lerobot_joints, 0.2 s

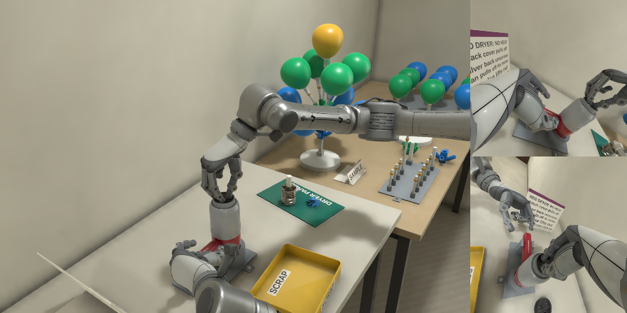R joints 71 28 -51 93 67 -72 12, 691 60 198, 0 0 -100, 51 86 0, 4, tips 16 38 134, 26 59 135, 7 59 135, -11 44 71. L joints 17 52 -33 119 17 -27 115, 644 188 151, 32 -89 -34, -94 -34 0, 30, tips 13 -19 134, 16 -82 135, 7 -47 81, -11 -43 72. Torso joints 691. Base. Camera 158 702 735, 54 -70 -46, -80 -59 -4
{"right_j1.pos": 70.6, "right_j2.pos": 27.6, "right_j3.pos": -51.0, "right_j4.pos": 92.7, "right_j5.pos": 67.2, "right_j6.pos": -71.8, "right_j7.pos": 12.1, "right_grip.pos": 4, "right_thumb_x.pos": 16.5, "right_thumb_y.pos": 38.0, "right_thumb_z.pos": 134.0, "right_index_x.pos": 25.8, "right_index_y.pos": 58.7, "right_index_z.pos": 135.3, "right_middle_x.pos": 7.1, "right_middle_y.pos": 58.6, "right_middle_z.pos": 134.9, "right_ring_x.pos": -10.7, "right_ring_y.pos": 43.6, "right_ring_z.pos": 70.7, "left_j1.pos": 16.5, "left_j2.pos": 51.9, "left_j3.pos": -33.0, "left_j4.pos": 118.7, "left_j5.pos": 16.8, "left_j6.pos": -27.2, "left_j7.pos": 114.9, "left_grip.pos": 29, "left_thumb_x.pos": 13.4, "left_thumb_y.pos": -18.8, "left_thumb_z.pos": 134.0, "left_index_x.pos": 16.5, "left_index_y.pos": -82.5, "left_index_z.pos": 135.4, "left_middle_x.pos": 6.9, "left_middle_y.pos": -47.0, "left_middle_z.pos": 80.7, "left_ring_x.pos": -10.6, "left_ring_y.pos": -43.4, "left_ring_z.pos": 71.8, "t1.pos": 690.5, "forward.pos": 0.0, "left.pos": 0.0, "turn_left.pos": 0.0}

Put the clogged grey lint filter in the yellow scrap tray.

{"right_j1.pos": 70.7, "right_j2.pos": 27.6, "right_j3.pos": -51.1, "right_j4.pos": 92.6, "right_j5.pos": 67.2, "right_j6.pos": -71.8, "right_j7.pos": 12.0, "right_grip.pos": 0, "right_thumb_x.pos": 18.2, "right_thumb_y.pos": 51.1, "right_thumb_z.pos": 129.8, "right_index_x.pos": 23.9, "right_index_y.pos": 52.3, "right_index_z.pos": 132.7, "right_middle_x.pos": 6.2, "right_middle_y.pos": 52.6, "right_middle_z.pos": 132.2, "right_ring_x.pos": -10.7, "right_ring_y.pos": 43.6, "right_ring_z.pos": 68.2, "left_j1.pos": 16.5, "left_j2.pos": 51.9, "left_j3.pos": -33.0, "left_j4.pos": 118.7, "left_j5.pos": 16.8, "left_j6.pos": -27.2, "left_j7.pos": 114.9, "left_grip.pos": 29, "left_thumb_x.pos": 13.2, "left_thumb_y.pos": -18.6, "left_thumb_z.pos": 134.1, "left_index_x.pos": 16.5, "left_index_y.pos": -82.5, "left_index_z.pos": 135.3, "left_middle_x.pos": 6.8, "left_middle_y.pos": -47.0, "left_middle_z.pos": 80.9, "left_ring_x.pos": -10.6, "left_ring_y.pos": -43.2, "left_ring_z.pos": 72.1, "t1.pos": 690.5, "forward.pos": -0.1, "left.pos": -0.1, "turn_left.pos": 0.0}
